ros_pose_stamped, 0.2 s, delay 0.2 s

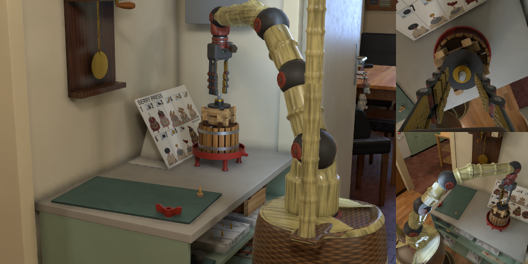R 589 -428 308, 0 0 -100, -34 -94 0, 45. Base. Camera -570 1663 715, 50 -83 -24, -86 -52 0
pose: {position: {x: 0.5894, y: -0.4281, z: 0.3078}, orientation: {x: -0.985, y: 0.171, z: -0.001, w: 0.002}}
gripper: {position: 0.0447}
base: {forward: 0.0000, left: 0.0000, turn_left: 0.000}

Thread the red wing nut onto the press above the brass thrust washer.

pose: {position: {x: 0.5694, y: -0.3496, z: 0.3165}, orientation: {x: -0.989, y: 0.147, z: -0.030, w: -0.012}}
gripper: {position: 0.0477}
base: {forward: 0.0001, left: 0.0001, turn_left: 0.000}
